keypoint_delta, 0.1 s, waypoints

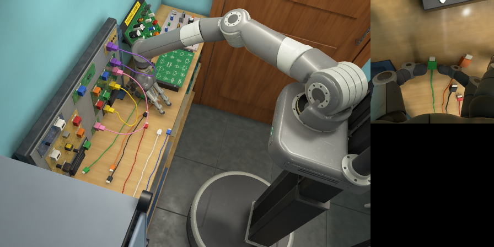R -71 1143 896, 0 100 -9, 88 -5 -47, 21, tips 0 -22 156, 30 125 157, 0 22 160, -30 124 157. Base. Camera 1946, 10 83 56, 99 -11 0

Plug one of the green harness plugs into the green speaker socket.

R502506500494500502502500498t500498502i500500500m500501501r500500500 B500500500
